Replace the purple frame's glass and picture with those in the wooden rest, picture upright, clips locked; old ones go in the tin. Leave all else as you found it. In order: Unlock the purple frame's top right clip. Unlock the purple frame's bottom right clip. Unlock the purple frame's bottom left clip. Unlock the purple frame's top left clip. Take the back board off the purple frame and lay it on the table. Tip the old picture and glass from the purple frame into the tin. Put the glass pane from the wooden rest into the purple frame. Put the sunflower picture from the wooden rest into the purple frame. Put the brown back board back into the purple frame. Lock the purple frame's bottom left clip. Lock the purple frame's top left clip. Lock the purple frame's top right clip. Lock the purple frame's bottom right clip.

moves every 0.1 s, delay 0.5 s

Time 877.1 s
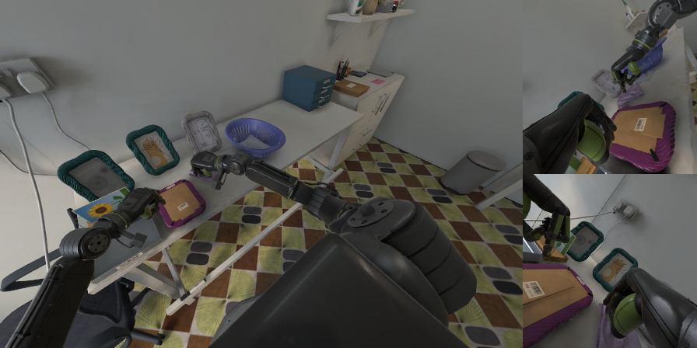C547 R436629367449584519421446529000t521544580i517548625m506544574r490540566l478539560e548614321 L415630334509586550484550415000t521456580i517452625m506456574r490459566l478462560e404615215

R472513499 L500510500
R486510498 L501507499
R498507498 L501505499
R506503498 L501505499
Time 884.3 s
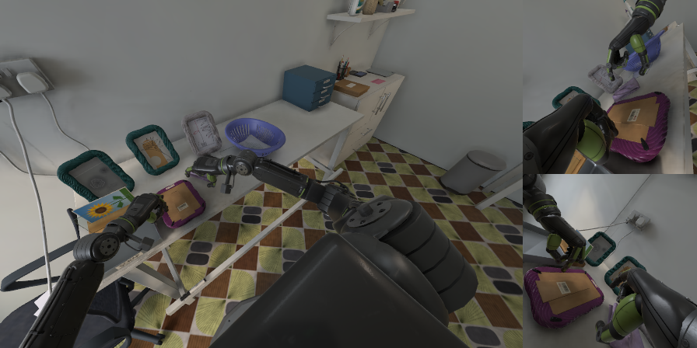C547 R440626354455589511412454512040t516510616i515584620m506544574r490540566l478539560e552608326 L414637332508586550485550415000t521456580i520464619m506456574r490459566l478462560e404616211

R482505490502479488500t500505500i501494499m500500497r500500497l500501498 L495494489i499498501e498498491
R482505490502479488500t500511498i501489498m500500497l500500497 L498497496e501501497
R483505490502480489500t499498501i499502500m500500501r500500501l500500501 L500499498
R485507491502482490500t500498500i500502499m500500501r500500501l500500501
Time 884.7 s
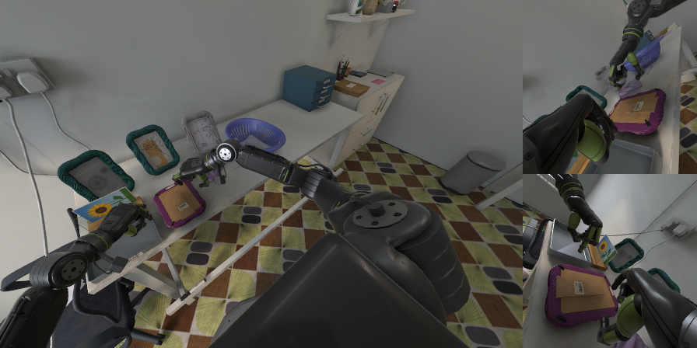C547 R433629350471596502406472481032t516515610i515581615m506544574r490540566l479539559e538601332 L407631318508586550485550415000t521456580i518456623m506456574r490459566l478462560e398611197

R489508492501485492500t499492500i499508498m500500502r500500502l500500502
R493509494501490494500t500495499m500500501r500500501
R497510497501495497500
R500512499
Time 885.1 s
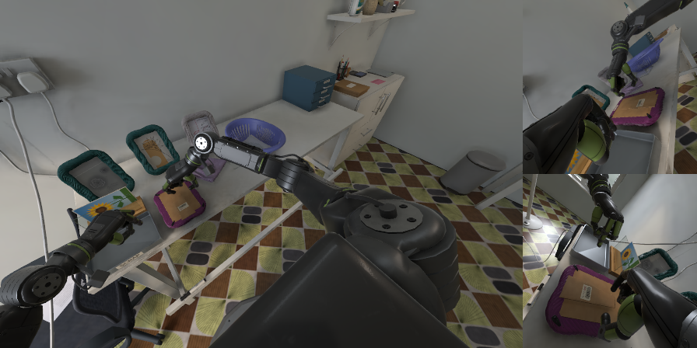C547 R426633346488599499413489451021t516522609i516572613m506544571r490540563l479539557e518594333 L405629313509586550485551415000t521456580i517452624m506456574r490459566l478462560e398611194

R501511499500500500500
R501507499
R501502499
R501501500
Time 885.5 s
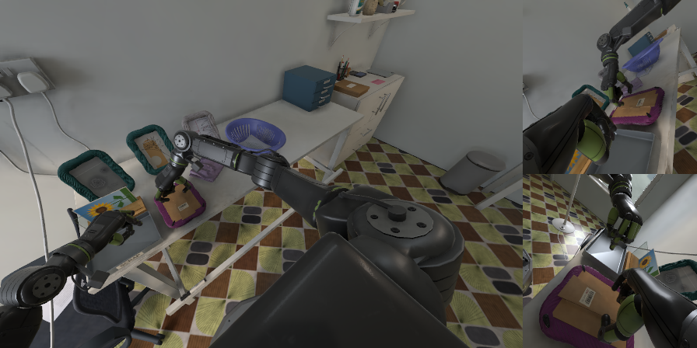C547 R422637344500600499424499435033t515514609i515580611m506544574r490540566l478539559e506589330 L405629313509586550485550415000t521456580i517453624m506456574r490459566l478462560e398611194

R501501500
R501502499
hold
hold
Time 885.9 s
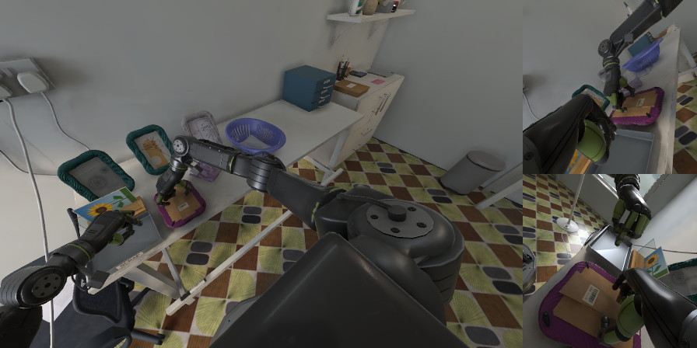C547 R421641343500600499424500435034t515513609i515581611m506544574r490540566l478539559e505590329 L405629313509586550485550415000t521456580i517453624m506456574r490459566l478462560e398611194

R501499500
hold
hold
hold
